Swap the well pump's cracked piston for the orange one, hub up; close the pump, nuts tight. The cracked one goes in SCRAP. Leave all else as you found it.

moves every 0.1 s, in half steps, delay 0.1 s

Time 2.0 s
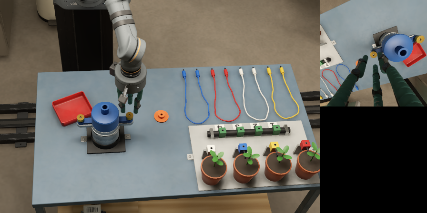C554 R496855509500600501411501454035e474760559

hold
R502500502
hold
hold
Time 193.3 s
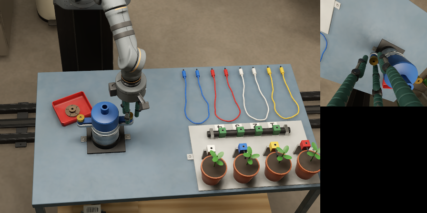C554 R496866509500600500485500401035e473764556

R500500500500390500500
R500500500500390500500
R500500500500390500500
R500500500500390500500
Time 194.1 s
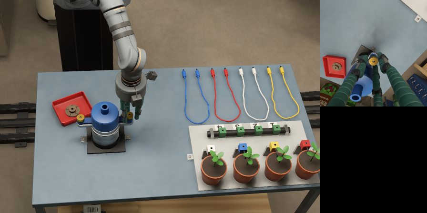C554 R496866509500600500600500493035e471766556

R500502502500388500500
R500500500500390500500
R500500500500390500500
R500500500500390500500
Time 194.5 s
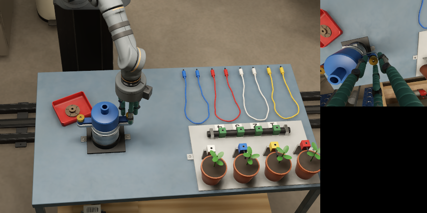C554 R496866509500600500573500569035e470766556

R500500500500390500500
R500500500500390500500
R500500500500414500484
R500500500500458500500
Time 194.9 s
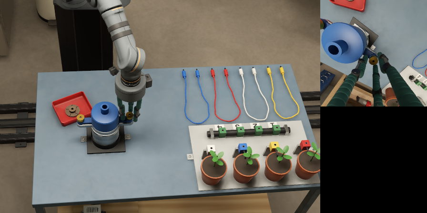C554 R496866509500600500499500600035e470767555

hold
hold
R500500500
hold
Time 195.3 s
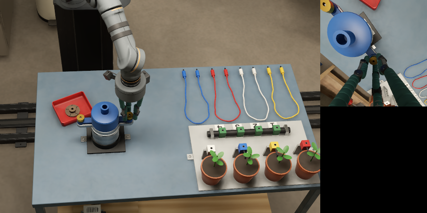C554 R496866509500600500480500598025e469767555

hold
R500500500500500500492
R500500500500526500500
R500500500500574500500
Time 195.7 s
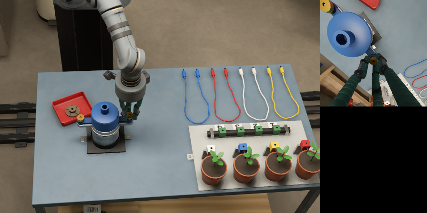C554 R496866509500600500481500598025e469767555

R500500500500608500500
R500500500500620500500
R500500500500620500500e500502500
R500500500502622500500
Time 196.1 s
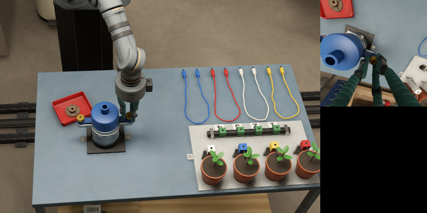C554 R496866509500600500548500588025e470766556

R500500500502620500500
R500500502500620500500
R500500502500620500500
R500500502500620500500
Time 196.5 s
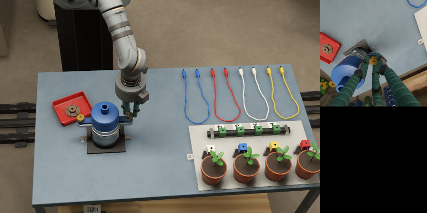C554 R496866509500600500596500528025e471766556

R502500500500620500500
R502500500500622498500
R502500500500620498500
R502500500500620498500
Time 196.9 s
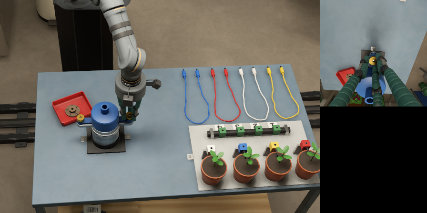C554 R496866509500600500575500433025e472765556

R502500500500622498500
R502500500500620498500
R502500500500620498500
R502500500500620498500
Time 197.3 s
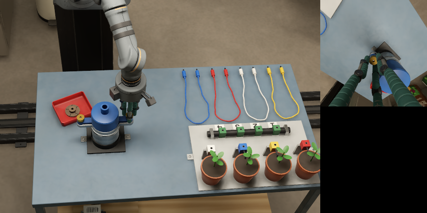C554 R496866509499600500494500400025e474764556

R502500498500620498500
R502500498500620498500
R502500498500594498500
R500500498500546498500
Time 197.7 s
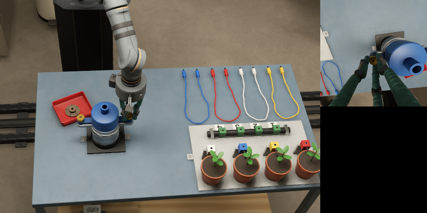C554 R496867509499600500418500442025e475764556

hold
hold
R500500498500500500510
hold
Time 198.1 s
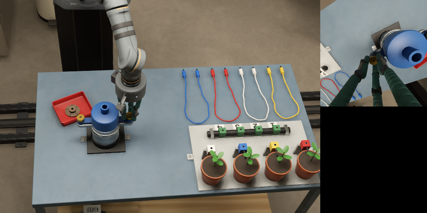C554 R496867509500600500408500460025e476764556

hold
R500500500
R500500502500492500500
R500500502500450500500
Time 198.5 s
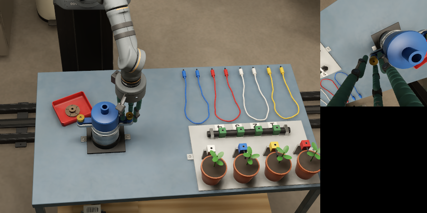C554 R496866509500600500408500460035e476764556

R500500500500404500500
R500500498500384500500e485502497
R500500500500380500500
R498500500500380500500
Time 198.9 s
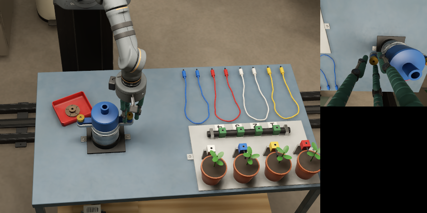C554 R496866509499600500446500416035e474764556

R500500500500380498500
R502500500500378498500
R500500500500378500500
R500500500500380500500
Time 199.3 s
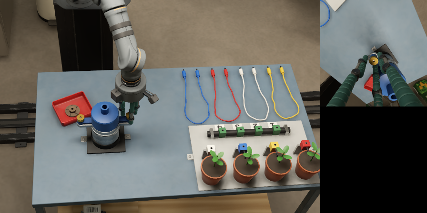C554 R496866509500600500533500405035e472765556

R500500500500380500500
R500500500500380500500
R500500500500380500500
R500500500500380500500
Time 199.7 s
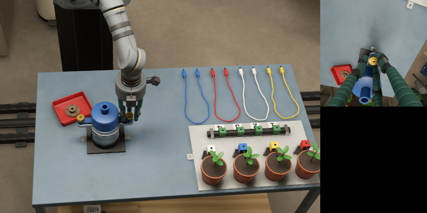C554 R496866509500600500594500467035e471766555

R500500500500380500500
R500500500500380500500
R500500500500380500500
R500500500500380500500
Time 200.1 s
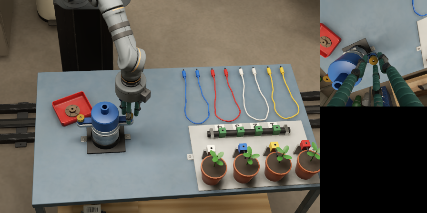C554 R496866509500600500590500543035e470766555

R500500500500380500500
R500500500500378500500
R500500500498388500484
R500500500498430500500
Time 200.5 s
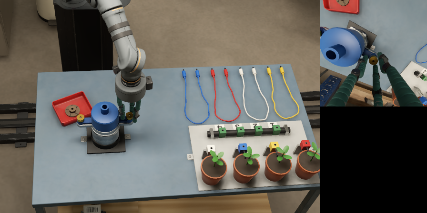C554 R496866509500600500511500599035e470767555

R500500500500476500500
R500500500
hold
hold
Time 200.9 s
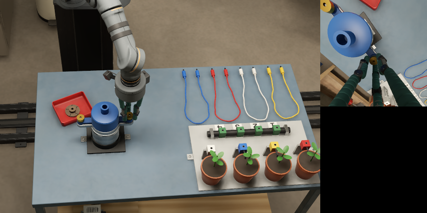C554 R496866509500600500480500598025e469767555

hold
R500500500500500500492
R500500500500508500500
R502500500500550500500
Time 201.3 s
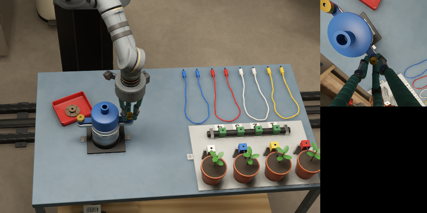C554 R496866509500600500481500598025e469767555

R502500502500594500500
R502500500500616500500
R502500500500622500500
R502500500500620500500e498502502
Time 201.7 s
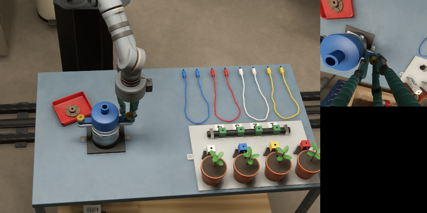C554 R496866509500600500547500588025e470767555

R502500500500622498500
R502500500500622498500
R502500500500620498500
R502500500500620498500
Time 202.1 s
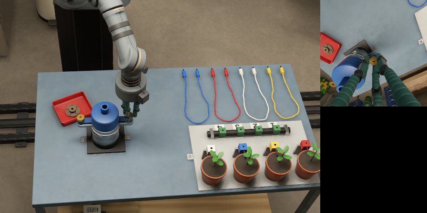C554 R496867509499600500599501517025e471766555

R502500500500620498500
R502500500500622498500
R502500498500620498500
R502500498500620498500
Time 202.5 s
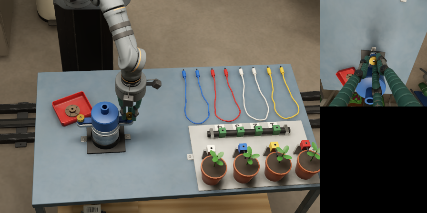C554 R496867509499600500575501434025e472766556

R500500498500620498500
R500500498500620498500
R500500498500620500500
R500500498500620500500
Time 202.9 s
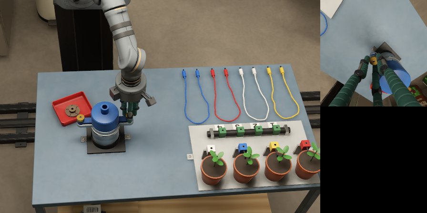C554 R496867509500600500495500400025e473765556

R500500498500620500500
R500500500500620498500
R500500500500614498500
R500500500500570500500
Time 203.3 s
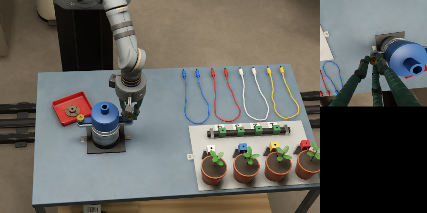C554 R496867509500600500419500441025e475764556

R500500500500526500500
hold
hold
R500500500500498500510
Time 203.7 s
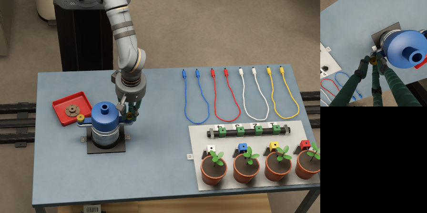C554 R496867509500600500408500460025e475764556

hold
hold
hold
R500500500500492500500
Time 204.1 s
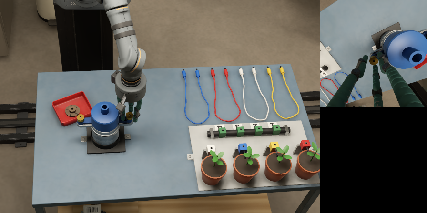C554 R496867509500600500409500459035e475764556

R500500500500452500500
R500500500500410500500
R500500500500390500500
R498500500500386500500
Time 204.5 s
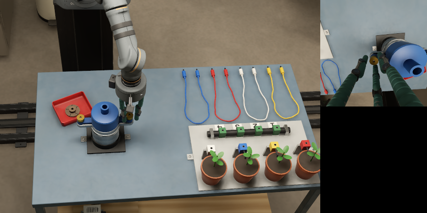C554 R496867509500600500436500424035e475764556

R500500500500384500500
R500500500500384500500
R500500500500386500500
R500500500500386500500
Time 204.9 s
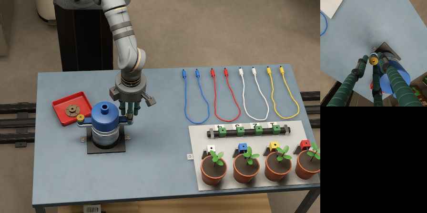C554 R496867509500600500506500400035e473765556

R500500500500384500500
R500500500500384500500
R500500500500386500500
R500500500500384500500
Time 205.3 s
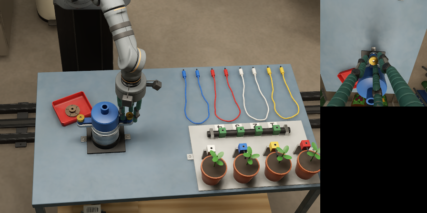C554 R496867509500600500585500448035e472765555

R500500500500384500500
R500500500500384500500
R500500498500386500500
R500500500500386500500
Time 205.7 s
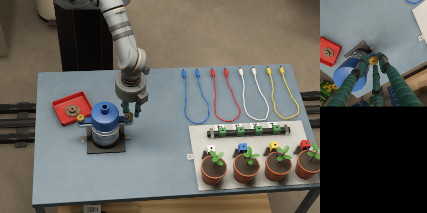C554 R496867509500600500598500521035e471766555

R500500500500386500500
R500500500500384500500
R500500500500384500500
R500500500500384500500
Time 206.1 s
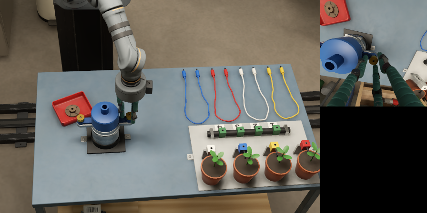C554 R496867509500600500539500592035e470767555

R500500500500384500500
R500500500500392500484
R500500500500434500500
R500500500500476500500
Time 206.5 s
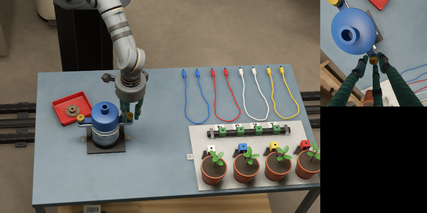C554 R496867509500600500461500592032e469767555

hold
hold
hold
hold
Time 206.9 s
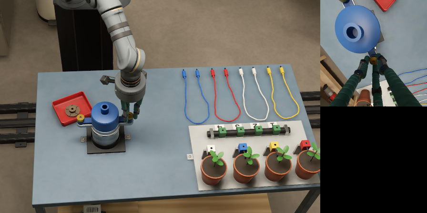C554 R496867509500600500457500590025e469767555

R500500502500500500492
R500500500500508500500
R500500500500550500500e498502500
R500500500500594500500
R500500500500614500500
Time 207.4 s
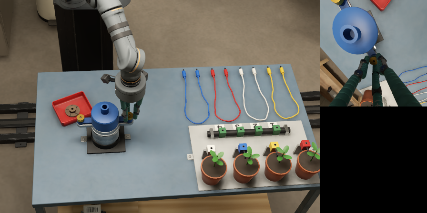C554 R496867509500600500464500593025e469767555

R500500500500620500500
R502500500500620500500
R502500500500622500500
R502500500500620500500
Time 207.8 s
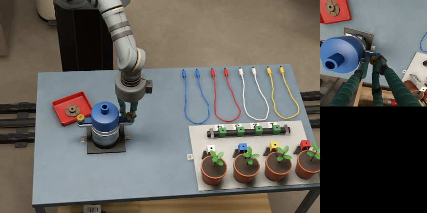C554 R496867509500600500556500583025e470767555

R502500500502622500500
R502500500502620498500
R502500500500620498500e498500500
R502500500500620500500
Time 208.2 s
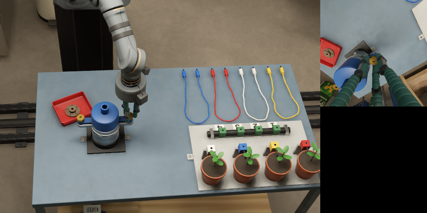C554 R496867509500600500600500508025e471766555

R502500500500620500500
R502500500500620500500
R502500500500620500500
R502500498500620498500
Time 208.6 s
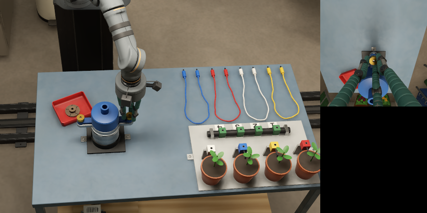C554 R496867509500600500568500427025e472766556

R500500498500620498500
R500500498500620500500
R500500498500620500500
R500500500500622498500
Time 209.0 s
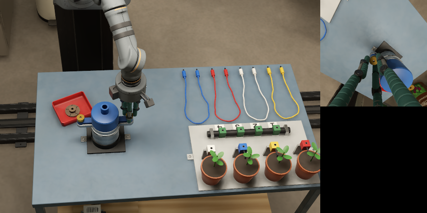C554 R496867509500600500486500401025e473765556

R500500500500614498500
R500500500500572500500
hold
hold
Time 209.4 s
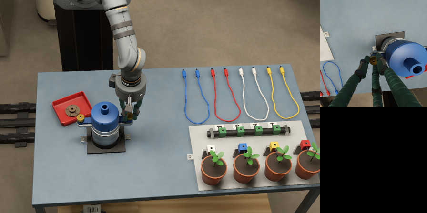C554 R496867509500600500423500436025e475764556

R500500500500504500500
hold
R500500500500502500510
hold
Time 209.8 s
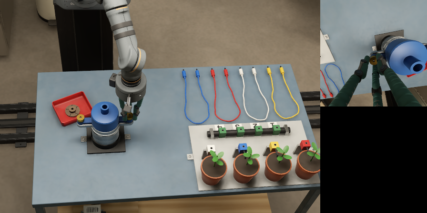C554 R496867509500600500422500438025e475764556

hold
hold
hold
R500490500
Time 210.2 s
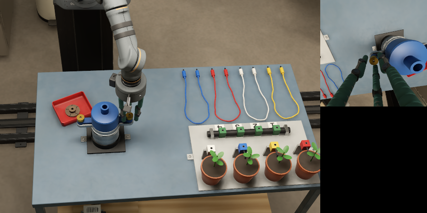C554 R496867509500600500421500438035e475764556

R500478500
R500460500
R498446500
R498430500500492500500
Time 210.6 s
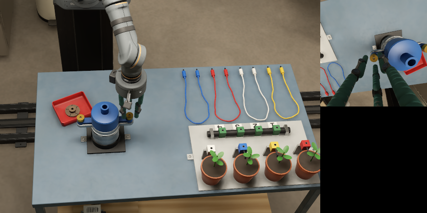C554 R496860509500600500421500438035e474762558

R500418500502484500540
R500416500502474500540
R500424500500468500540
R500434500500466502540
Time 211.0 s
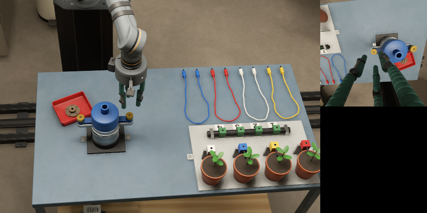C554 R496843509500600500431500428045e472757561

R500444502500466502540
R500458502502472500540
R500468500502480500540
R500478498500486500540
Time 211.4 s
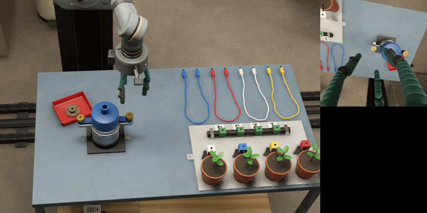C554 R496832509500600500449500414081e471756563

R502488500500492500540
R502494500500498500534
R500498500
hold
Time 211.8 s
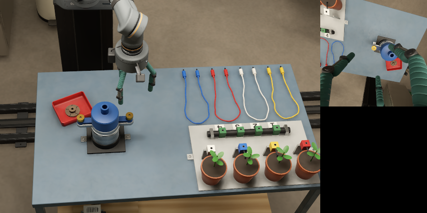C554 R496829509500600500453500412116e472756563

hold
hold
hold
hold
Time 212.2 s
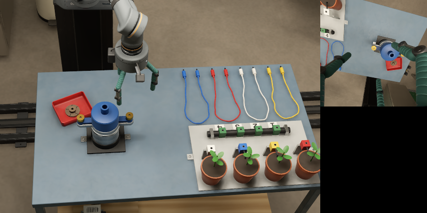C554 R496829509500600500453500412128e471756563

hold
hold
hold
hold
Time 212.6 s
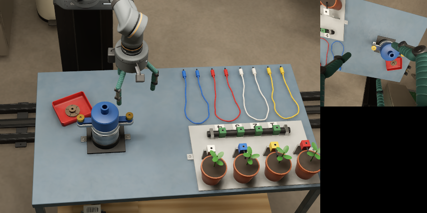C554 R496829509500600500453500412128e471756563

hold
